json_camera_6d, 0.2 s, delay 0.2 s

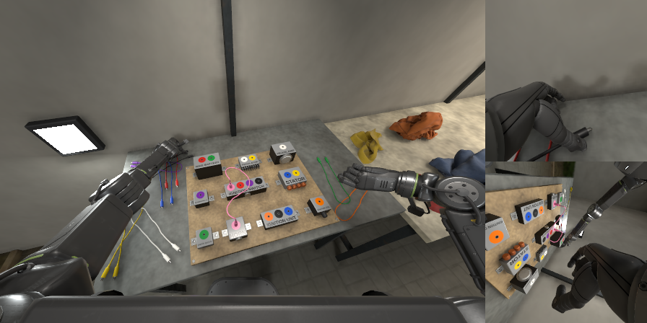R 320 34 494, -16 -33 93, -98 14 -12, 23, tips 13 15 90, 13 64 92, 5 36 62, -8 33 55, -18 33 50. L -326 -76 862, 21 24 95, 64 70 -32, 52, tips 13 5 104, 12 -83 105, 5 -37 63, -8 -34 56, -18 -33 50. Base. Head 0 50. Camera 619, 0 -64 -77
{"right": {"position": [0.320, 0.034, 0.494], "rotation": [0.090, 0.933, 0.349, -0.983, 0.140, -0.121], "gripper": 0.023, "thumb": [0.013, 0.015, 0.090], "index": [0.013, 0.064, 0.092], "middle": [0.005, 0.036, 0.062], "ring": [-0.008, 0.033, 0.055], "little": [-0.018, 0.033, 0.050]}, "left": {"position": [-0.326, -0.076, 0.862], "rotation": [0.741, -0.671, 0.009, 0.637, 0.700, -0.322], "gripper": 0.052, "thumb": [0.013, 0.005, 0.104], "index": [0.012, -0.083, 0.105], "middle": [0.005, -0.037, 0.063], "ring": [-0.008, -0.034, 0.056], "little": [-0.018, -0.033, 0.050]}, "base": [0.000, 0.000, 0.000], "head": [0.001, 0.873]}

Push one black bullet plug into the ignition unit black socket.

{"right": {"position": [0.321, 0.033, 0.494], "rotation": [0.091, 0.933, 0.349, -0.983, 0.141, -0.121], "gripper": 0.023, "thumb": [0.014, 0.014, 0.091], "index": [0.013, 0.064, 0.092], "middle": [0.005, 0.036, 0.062], "ring": [-0.008, 0.033, 0.055], "little": [-0.017, 0.033, 0.049]}, "left": {"position": [-0.330, -0.080, 0.866], "rotation": [0.741, -0.671, 0.011, 0.638, 0.700, -0.321], "gripper": 0.051, "thumb": [0.014, 0.004, 0.104], "index": [0.012, -0.083, 0.105], "middle": [0.005, -0.037, 0.063], "ring": [-0.008, -0.034, 0.056], "little": [-0.018, -0.033, 0.050]}, "base": [0.000, 0.000, 0.000], "head": [-0.002, 0.874]}
